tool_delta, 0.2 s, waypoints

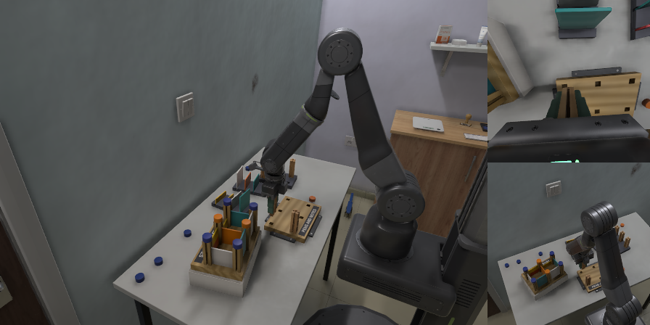R 109 662 888, 0 100 0, 47 0 88, 23. Base. Camera 747, 0 47 88, 100 -1 0

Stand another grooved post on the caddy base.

R496489511501500500478 B500500500
